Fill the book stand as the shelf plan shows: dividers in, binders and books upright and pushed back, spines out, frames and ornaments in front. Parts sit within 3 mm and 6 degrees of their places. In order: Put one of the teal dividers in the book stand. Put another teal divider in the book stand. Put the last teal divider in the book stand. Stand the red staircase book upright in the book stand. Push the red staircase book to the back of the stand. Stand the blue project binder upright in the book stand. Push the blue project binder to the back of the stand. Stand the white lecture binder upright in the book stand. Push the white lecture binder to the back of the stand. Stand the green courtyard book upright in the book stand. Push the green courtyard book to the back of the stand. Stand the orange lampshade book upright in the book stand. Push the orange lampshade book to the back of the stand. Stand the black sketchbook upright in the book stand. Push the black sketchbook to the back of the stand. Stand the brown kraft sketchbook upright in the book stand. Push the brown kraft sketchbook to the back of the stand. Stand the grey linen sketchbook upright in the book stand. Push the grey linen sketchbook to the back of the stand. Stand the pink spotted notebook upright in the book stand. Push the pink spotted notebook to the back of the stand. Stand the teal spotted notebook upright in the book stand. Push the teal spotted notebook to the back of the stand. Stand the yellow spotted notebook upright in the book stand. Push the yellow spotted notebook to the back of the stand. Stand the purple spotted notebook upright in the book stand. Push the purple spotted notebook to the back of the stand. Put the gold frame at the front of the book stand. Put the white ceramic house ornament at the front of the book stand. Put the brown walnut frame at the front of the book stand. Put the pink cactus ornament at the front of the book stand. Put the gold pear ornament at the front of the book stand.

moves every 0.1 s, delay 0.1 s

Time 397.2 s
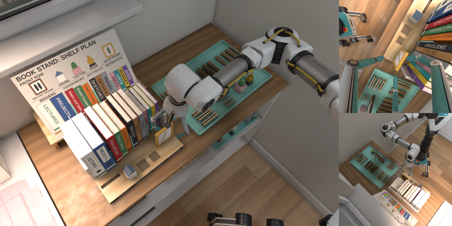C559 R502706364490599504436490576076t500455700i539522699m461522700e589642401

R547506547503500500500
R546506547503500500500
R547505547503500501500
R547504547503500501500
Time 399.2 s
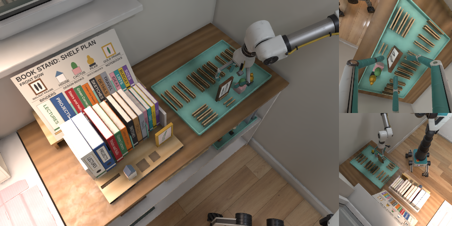C559 R564713426486598516437478575076t500455700i539522699m461522700e657602398

hold
Rt500514500i502501500m498501500
Rt500512502
Rt500512501
Rt500512500i501501500
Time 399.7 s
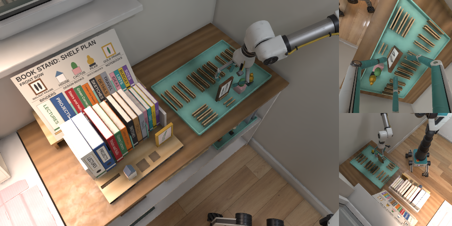C559 R564713426486598516437478575071t500466701i540523699m460523700e657602398

Rt500514499
Rt500514499
Rt500513499
hold
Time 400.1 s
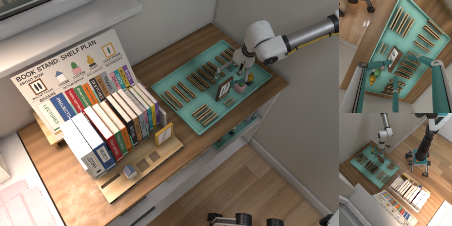C559 R564713426486598516437478575061t500483700i541523699m460523700e657602398

hold
hold
R501503499
R501509499501500500500
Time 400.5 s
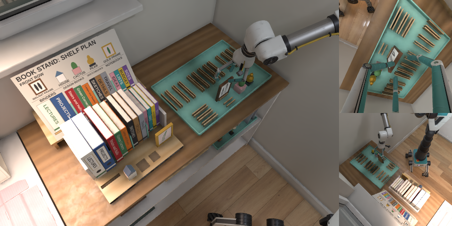C559 R564713426486598516437478575055t500491700i541523699m460523700e657602398

R501515499
R501518499
R500517498
R501515498
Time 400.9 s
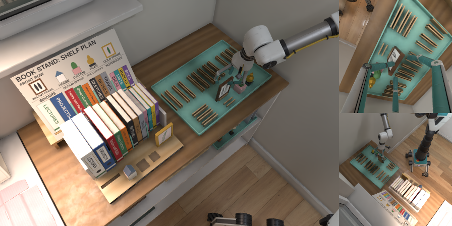C559 R564719426486598517437478575055t500491700i541523699m460523700e655604399

R501510498
hold
hold
hold
